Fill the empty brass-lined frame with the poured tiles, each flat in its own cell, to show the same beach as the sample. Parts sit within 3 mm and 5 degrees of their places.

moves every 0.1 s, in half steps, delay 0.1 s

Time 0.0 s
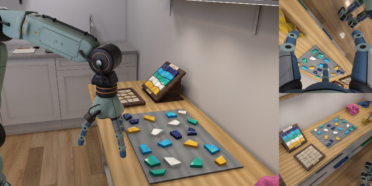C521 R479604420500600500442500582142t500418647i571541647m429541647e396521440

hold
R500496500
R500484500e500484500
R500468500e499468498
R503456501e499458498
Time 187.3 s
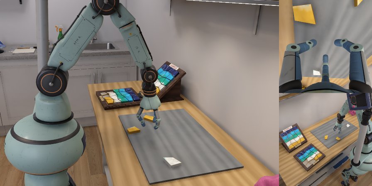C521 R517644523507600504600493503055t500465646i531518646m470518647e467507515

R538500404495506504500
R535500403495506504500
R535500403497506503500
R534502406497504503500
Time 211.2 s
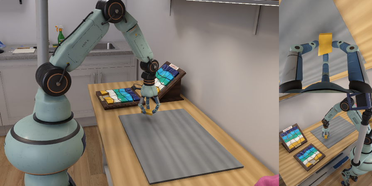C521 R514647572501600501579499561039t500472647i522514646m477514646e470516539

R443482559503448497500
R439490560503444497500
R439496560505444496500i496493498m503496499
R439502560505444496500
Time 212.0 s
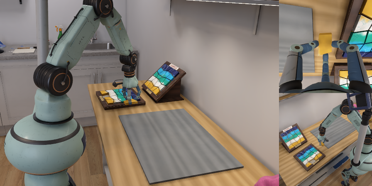C521 R489644598506599508508491599039t500471647i523513646m477514646e455512549

R439500559501446493500
R439500560501446493500
R442500561502446490500
R442498561502444490500
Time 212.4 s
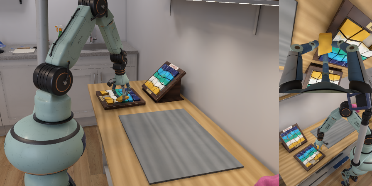C521 R476644612508599512466491594039t500471647i523513646m477514646e449513555

R441498559502446490500
R441500559501446488500
R441500559501446488500
R439500560500446489500i496494498m502496498
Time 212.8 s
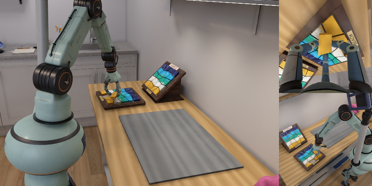C521 R463644626510598516430496571039t500471647i523513646m477514646e442514562

R441500559500448489500
R447500553500454489500
R456502544500462491500
R468506532501472493500
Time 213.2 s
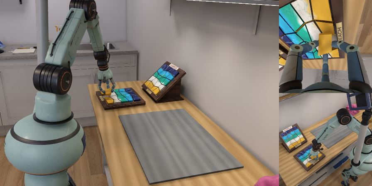C521 R451644638512597519409503541039t500471647i523513646m477513645e435517568

R479508521502480495500
R489506509501488497500
R495502504
R499500503t500507497m501496499
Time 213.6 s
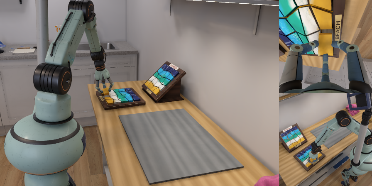C521 R447645642512597521404506529039t500471647i523513646m477513645e432519571

hold
hold
hold
hold
R499508498500494500500
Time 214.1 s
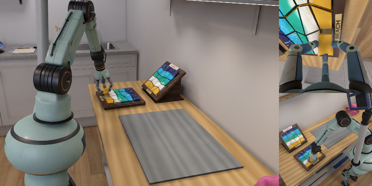C521 R447645642512597521404506529039t500471646i523513646m476513645e432520571

R500516496501490502500
R501522497499492503500
R500522500
R500520500
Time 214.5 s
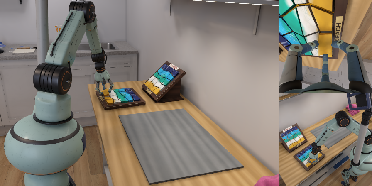C521 R447648642510597522403505524039t500471646i523513646m476513645e433521572

R500512500t500506499i498496499m502497500
R500506500t500502500i499499500m501499500
Rt500499500i501501500m499501500
Rt500497500i503501500m497502500
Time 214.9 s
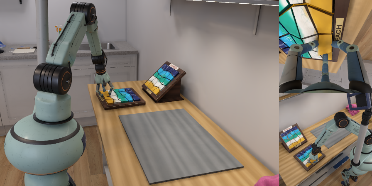C521 R447651642510597522403505524039t500471647i523514647m476513646e433523573

Rt500496500i504502500m496502500
hold
Ri502501500m499500500
Ri502501500
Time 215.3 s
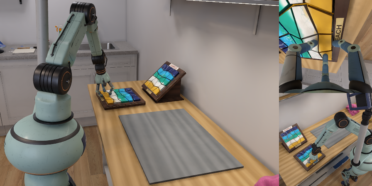C521 R447651642510597522403505524048t500467647i527516647m472515646e433523573

Ri502501500m499501500
Ri502501500
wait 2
R500486500
R499472498t500495500i505502500m495503501
R500466496498500501500t500483500i515508500m485509501
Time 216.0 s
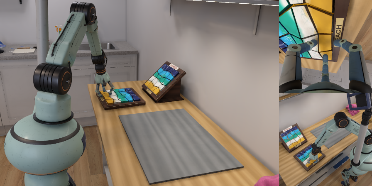C521 R447650642510597522403505524051t500466647i529517647m471516646e433522573

R502462490495500502500t500483500i515509500m485509501
R506448480491500504500m489507500
R509436467487500506500
R511432456486500504500
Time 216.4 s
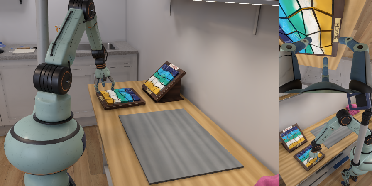C521 R447641640508598518403504523084t500449647i543525647m457525647e433517568

R512436449486500504500
R515440441485500507500
R516446438485500507500
R514456439487500506500
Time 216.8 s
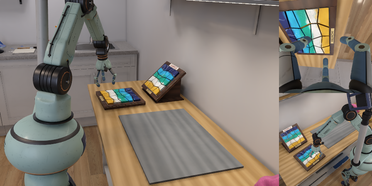C521 R450627628505599509403502523087t500448647i545526647m455526647e433508557

R514468448489500505500
R510480460491500504500
R506492475
R503498488
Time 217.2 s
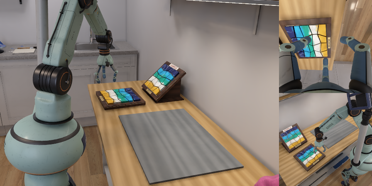C521 R452619617501600502403500523087t500448647i545526647m455526647e434503549

hold
hold
hold
hold
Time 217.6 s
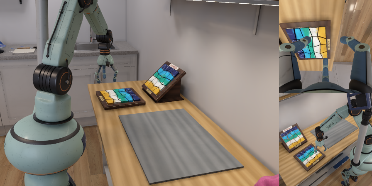C521 R453619615500600501403500523087t500448647i545526647m455526647e434502548

hold
hold
hold
hold
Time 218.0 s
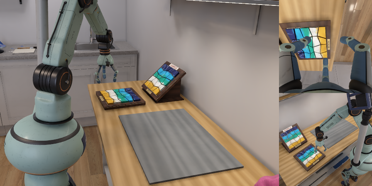C521 R453619615501600501403500523087t500448647i545526647m455526647e434502548

hold
hold
hold
hold
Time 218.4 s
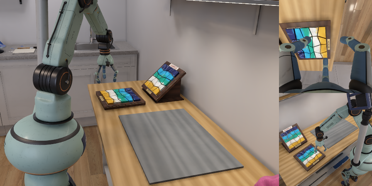C521 R453619615501600501403500523087t500448647i545526647m455526647e434502548

done
